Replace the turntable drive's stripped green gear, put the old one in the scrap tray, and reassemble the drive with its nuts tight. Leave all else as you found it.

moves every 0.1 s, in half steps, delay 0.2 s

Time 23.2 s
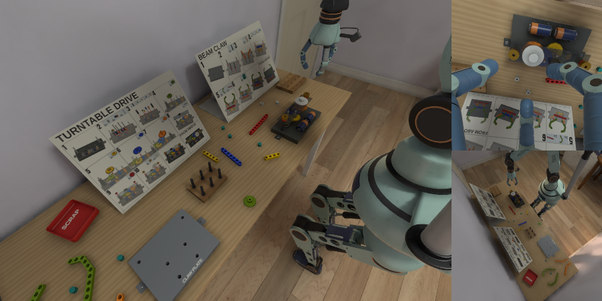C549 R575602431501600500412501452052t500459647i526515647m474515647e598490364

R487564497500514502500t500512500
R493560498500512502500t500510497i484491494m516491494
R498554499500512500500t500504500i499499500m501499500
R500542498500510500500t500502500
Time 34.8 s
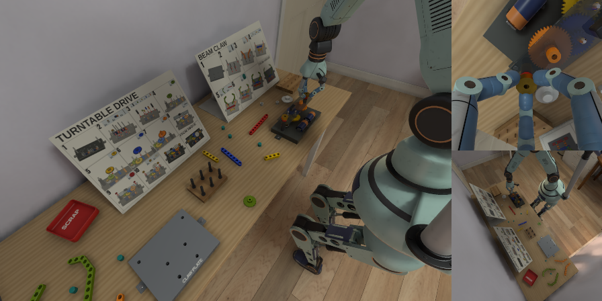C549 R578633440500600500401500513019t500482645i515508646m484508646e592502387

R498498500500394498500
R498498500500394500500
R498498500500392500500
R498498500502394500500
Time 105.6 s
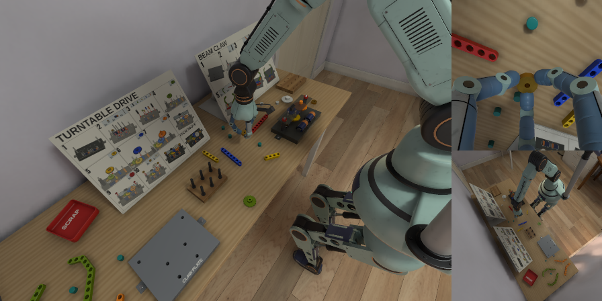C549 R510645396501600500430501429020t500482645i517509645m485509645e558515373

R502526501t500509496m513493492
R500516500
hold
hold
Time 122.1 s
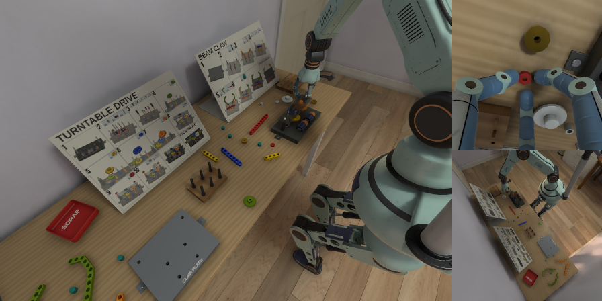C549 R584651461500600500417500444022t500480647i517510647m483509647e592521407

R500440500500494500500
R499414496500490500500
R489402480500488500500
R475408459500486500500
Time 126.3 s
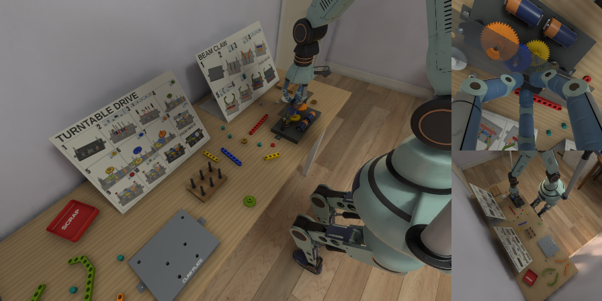C549 R559626423500600500435500424010t500487645i511506646m488506646e588497375

R411494514
R397500515
R391500517500500502500
R390500515
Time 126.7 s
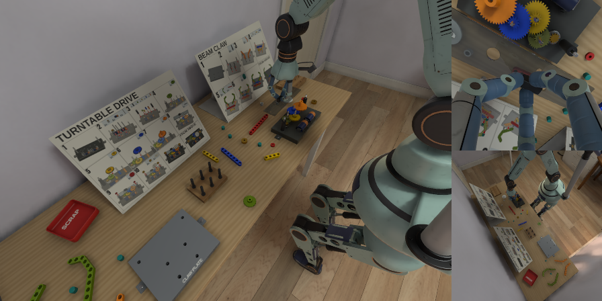C549 R541624425501600500435501424009t500487645i511506646m488506646e581501377

R390504515
R407526515i485493491m516493491
R425552512
R458572506
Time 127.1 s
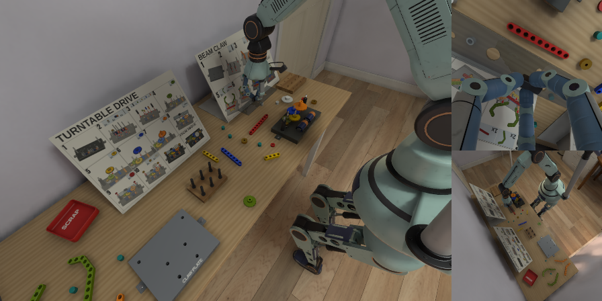C549 R517627429501600500435500424009t500487645i511506646m488506646e569511382

R486578501
R500572500
R502560501
R502546501
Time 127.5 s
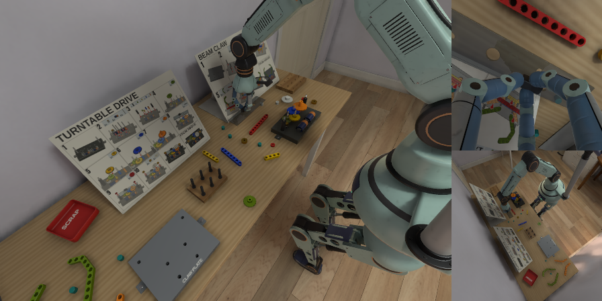C549 R513642429500600500436500424009t500487645i511506646m489506646e561521387

R502538500
R502528500
R500516500
R500508500
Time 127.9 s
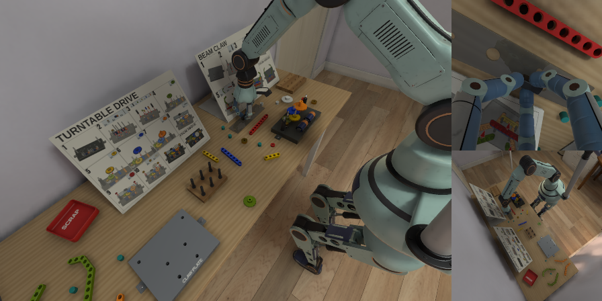C549 R513651429500600500436500424009t500487645i511506646m489506646e559526389

hold
hold
hold
R500500500500502500500t500505498i492496496m508496496
R500500500500504500500t500499500i499500500m501500500
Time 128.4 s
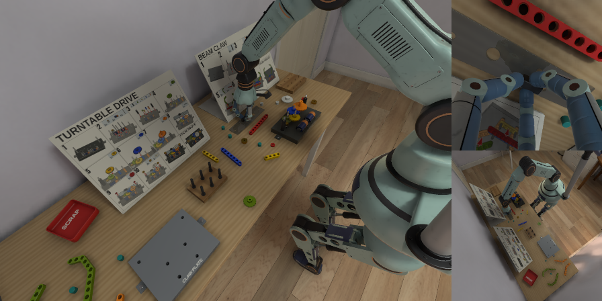C549 R513651429500600500436500424009t500487645i511506646m489506646e559526389

R500500500500502500500t500498500i502501500m498501500
R500500500500498500500t500496500i503502500m497502500
Rt500493500i507505500m493504500
R500500500500502500500t500493501i507505500m493504500
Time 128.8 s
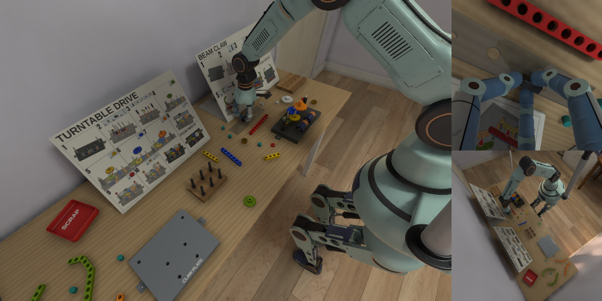C549 R513651429500600500435500424015t500485646i514507646m486507646e559526389

R500500500500502500500i505503500m495503500
R500498500500498500500
R500494500
R500490500t500499500
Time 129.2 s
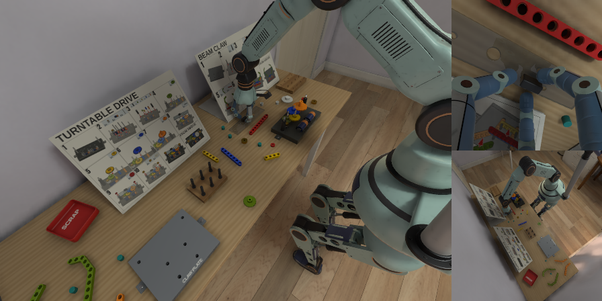C549 R513651429500600500435500424029t500478646i520511646m480511646e559526389

R500480500
R500466500
R502438500500508500500
R506412501500516500500
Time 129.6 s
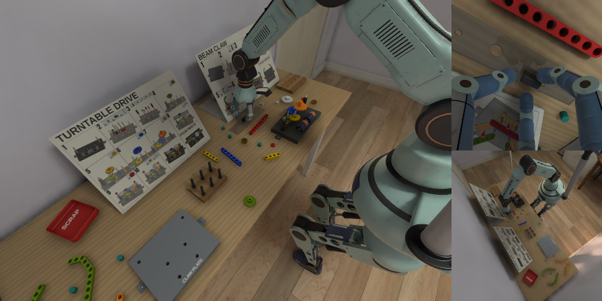C549 R513647429500600500435500424030t500477646i520511646m480511646e560524388

R527404502500520500500
R556412501500522498500
R585440502500522498500
R603474501498522500500
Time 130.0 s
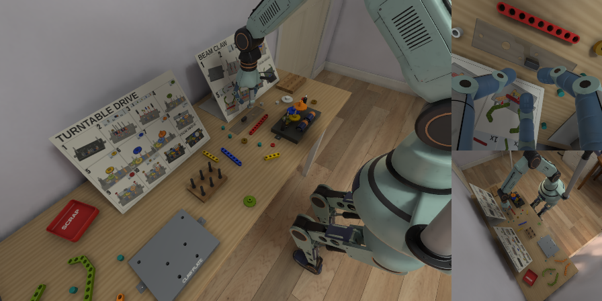C549 R522626430500600501424500435030t500477646i520511646m480511646e569511382

R614492503498522500500
R616498502500522498500
R618500502500524498500
R612502503500522498500
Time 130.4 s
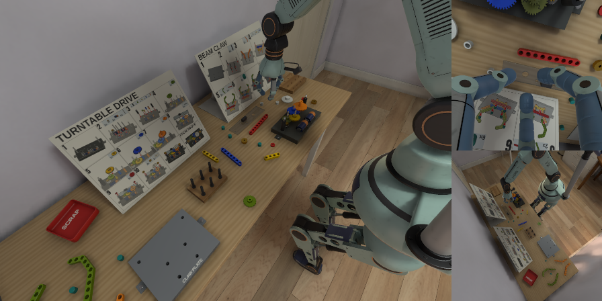C549 R543624430499600500415499447030t500477646i520511646m480511646e582502379

R604508503500520498500
R589516501500518498500
R564528501500514498500
R542538502500512498500
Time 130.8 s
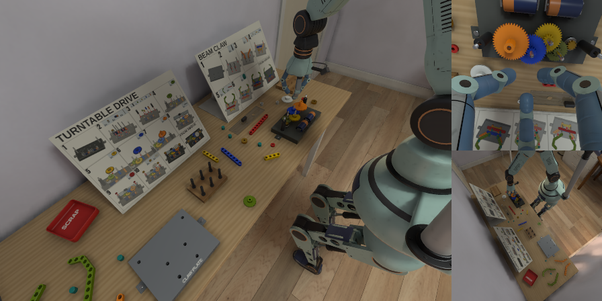C549 R565625430499600500408499461030t500477646i520511646m480511646e590498378

R517542502
R504542501
R500532500
R500520498
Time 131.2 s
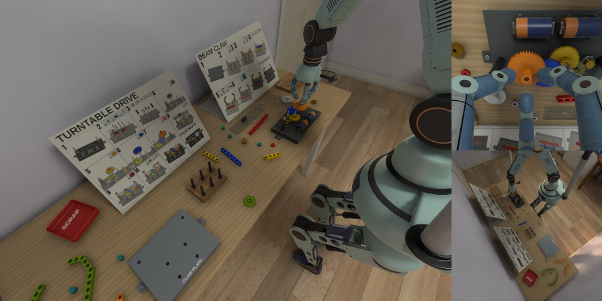C549 R571634431500600500406500466030t500477646i520511646m480511646e589501383

R500508500
R500502500
hold
hold
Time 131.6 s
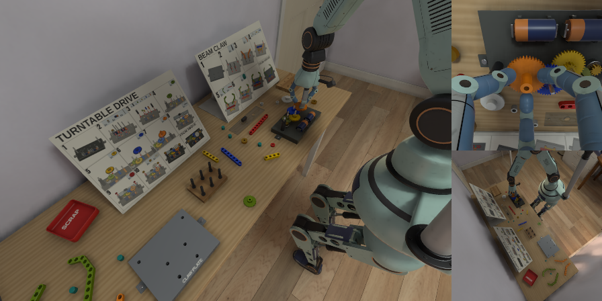C549 R571637431500600500406500466030t500477646i520511646m480511646e588502385

Rt500505500i496498500m504498500
hold
Rt500505500i496498500
Rt500505500i496498500m504498500
Rt500505500i496498500m504498500
Rt500505500i496498500
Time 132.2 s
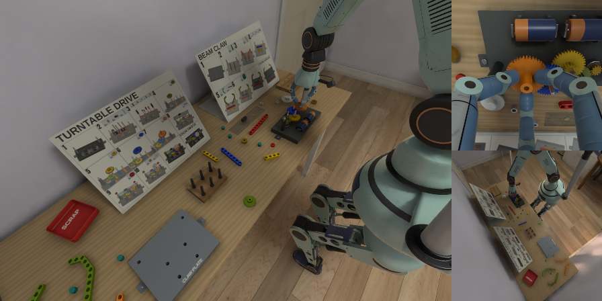C549 R571637431500600500406500466021t500482646i516509646m483509646e588502385

Rt500505500i496498500m504498500
Rt500505500i496498500m504498500
Rt500501500i499499500m501500500
Rt500503498i495497497m504497497
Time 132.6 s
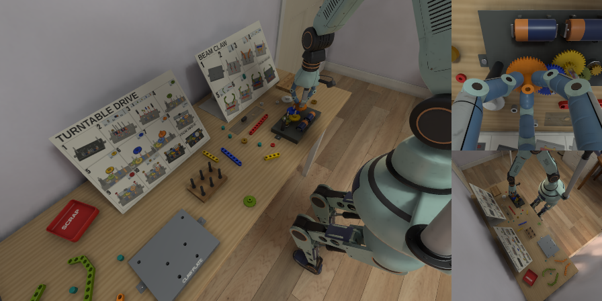C549 R571637431500600500406500466011t500488647i512507647m487508647e588502385

Rt500506496i491494494m509495495
Rt500508495i489493493m511493494
Rm510494494
Ri490495494
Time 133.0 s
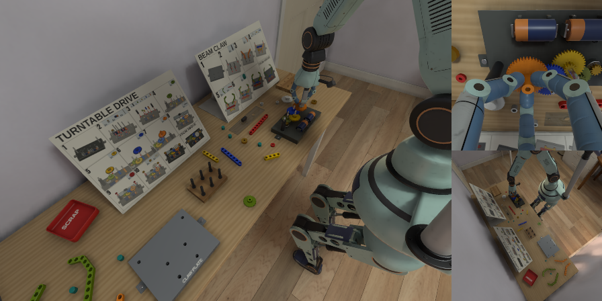C549 R571637431500600500406500466010t500489646i511506646m488507646e588502385

hold
hold
R500490500
R500478500
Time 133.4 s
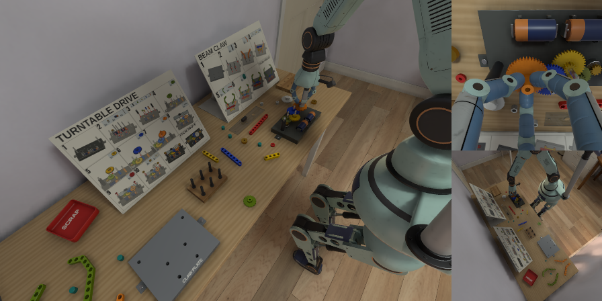C549 R571637431500600500406500466009t500489646i511506646m488506646e588502385

R500466500
R496458501
R483456508500492500500
R464460521500482500500
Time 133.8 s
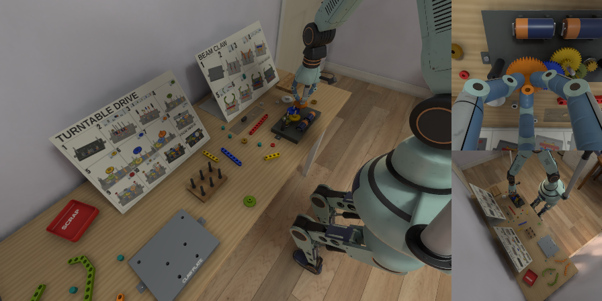C549 R571631431500600500406500466009t500489646i511506646m488506646e590499381

R439474536500474500500
R421494546500470500500
R423526546500468500500
R433554539500468500500
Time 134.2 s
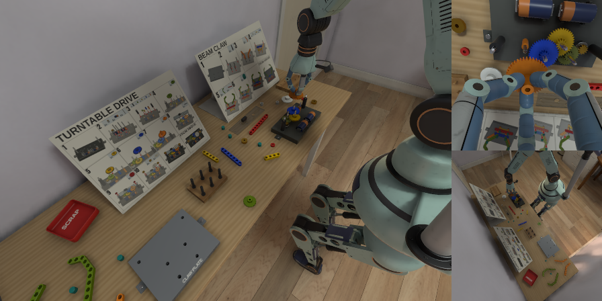C549 R561624436500600500412500453009t500489646i511506646m488506646e587501382

R459570525500472500500
R480574511502474501500
R495566503502478501500
R500558500500484502500
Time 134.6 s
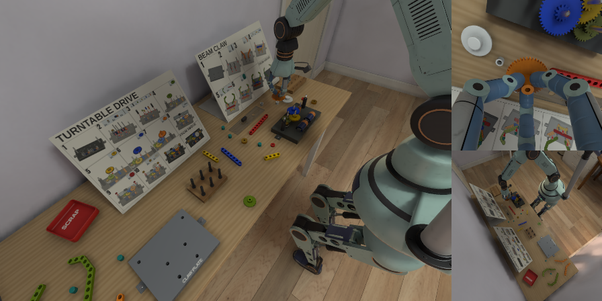C549 R549636443501600499425500434009t500489646i511506646m488506646e578512392

R500546502500492502500
R500538502
R502526500
R500516500
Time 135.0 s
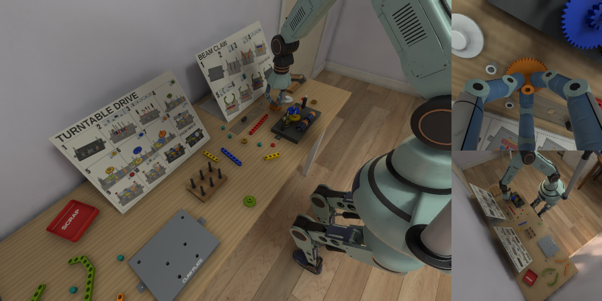C549 R548649444500600500432500427009t500489646i511506646m488506646e576518397

hold
R500502500
hold
hold
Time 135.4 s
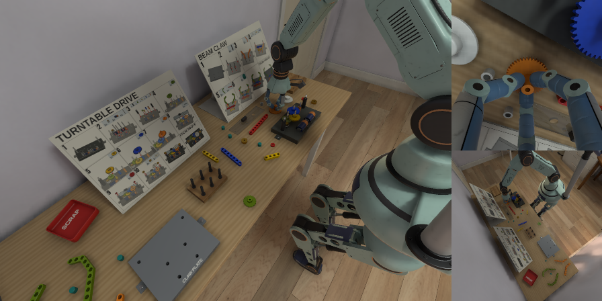C549 R548651444500600500432500427009t500489646i511506646m488506646e575519397

R500500500500502500500t500504499i495498498m505498498
Rt500499500i499500500m501500500
Rt500498500i502501500m498501500
R500500500500498500500t500496500i503502500m496502500
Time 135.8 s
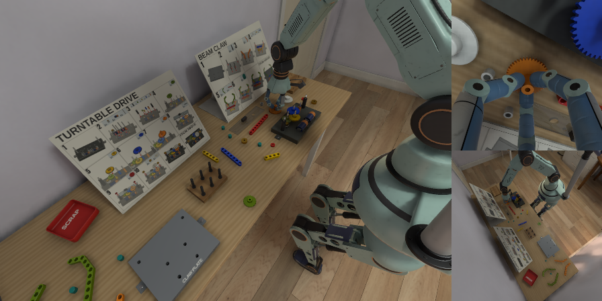C549 R549651444500600500431500427010t500488646i512506646m488507646e575519397

R500500500500500500500t500488500i509505500m491505500
Rt500485500i513508500m487508500
R500496500i510506500m491506500
R500488500500498500500t500494500
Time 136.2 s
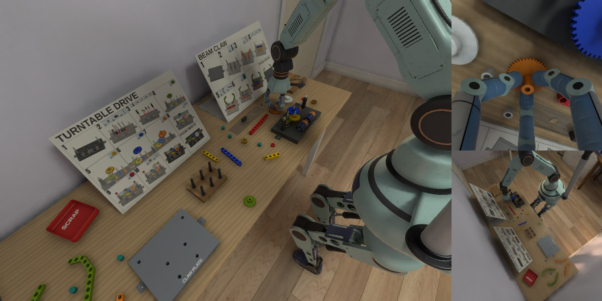C549 R549651444500600500431500427024t500480646i517510646m482510646e575519397

R500478500
R500466498500496500500
R501436498500484500500
R504408493500472500500
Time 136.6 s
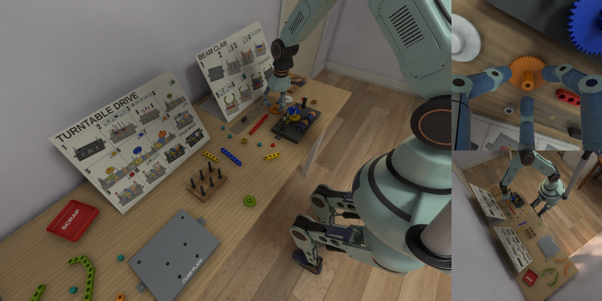C549 R549647444500600500432500427041t500471646i525514646m475515646e576516395

R522400474500464498500
R540412453500462498500
R553450438500464500500
R557492432500466500500
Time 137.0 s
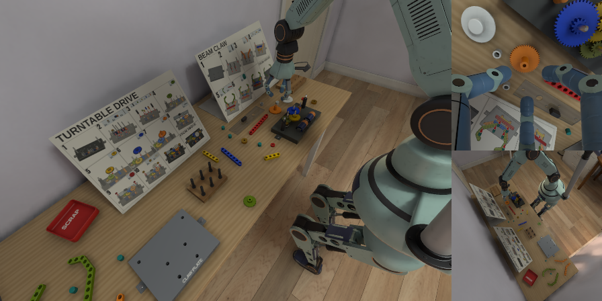C549 R552628440500600501449501414042t500471646i525514646m475515646e584503384

R544526446498472499500
R527544467498480499500
R513550486500488498500
R505548497
